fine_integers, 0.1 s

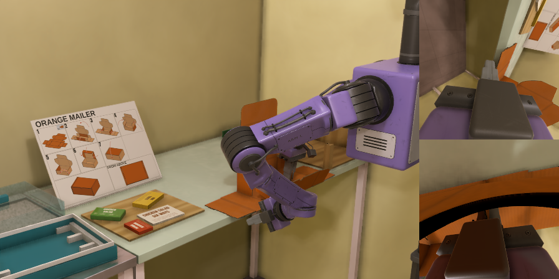R 519 -144 837, 17 -1 -99, -4 -100 0, 6. L 397 209 816, 85 -1 -53, 53 -1 85, 0. Base. Camera -596 1466 1554, 65 -70 -29, -73 -69 1
51928,-14426,83720,31268,-576,2714,635,39676,20928,81579,16144,15959,8844,0,0,0,0

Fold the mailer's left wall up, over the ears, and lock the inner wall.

51846,-14560,82687,31309,-567,2218,0,43041,20762,79817,15789,15626,9148,0,6,0,4
